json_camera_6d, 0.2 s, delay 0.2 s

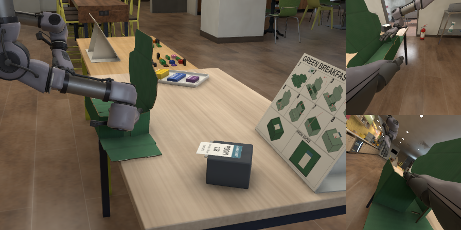R -171 59 1346, -9 67 74, 3 -74 67, 29, tips 54 104 74, 30 143 97, 5 153 102, -20 144 98, -44 122 84. L -469 -121 1585, -43 90 10, -75 -41 52, 27, tips 55 -104 74, 30 -140 101, 5 -153 102, -20 -145 98, -44 -122 85. Base. Camera 1345, 1 -94 -35
{"right": {"position": [-0.171, 0.059, 1.346], "rotation": [-0.995, -0.088, -0.048, 0.034, -0.741, 0.670], "gripper": 0.029, "thumb": [0.054, 0.104, 0.074], "index": [0.030, 0.143, 0.097], "middle": [0.005, 0.153, 0.102], "ring": [-0.020, 0.144, 0.098], "little": [-0.044, 0.122, 0.084]}, "left": {"position": [-0.469, -0.121, 1.585], "rotation": [-0.509, -0.147, -0.848, -0.748, -0.411, 0.521], "gripper": 0.027, "thumb": [0.055, -0.104, 0.074], "index": [0.030, -0.140, 0.101], "middle": [0.005, -0.153, 0.102], "ring": [-0.020, -0.145, 0.098], "little": [-0.044, -0.122, 0.085]}, "base": [0.000, 0.000, 0.000]}

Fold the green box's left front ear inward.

{"right": {"position": [-0.176, 0.068, 1.349], "rotation": [-0.996, -0.077, -0.044, 0.028, -0.745, 0.666], "gripper": 0.030, "thumb": [0.057, 0.103, 0.075], "index": [0.030, 0.143, 0.097], "middle": [0.005, 0.153, 0.102], "ring": [-0.020, 0.145, 0.098], "little": [-0.044, 0.123, 0.084]}, "left": {"position": [-0.439, -0.095, 1.596], "rotation": [-0.442, -0.211, -0.872, -0.741, -0.461, 0.487], "gripper": 0.027, "thumb": [0.055, -0.104, 0.074], "index": [0.030, -0.143, 0.097], "middle": [0.005, -0.153, 0.102], "ring": [-0.020, -0.145, 0.098], "little": [-0.044, -0.122, 0.086]}, "base": [0.000, 0.000, 0.000]}
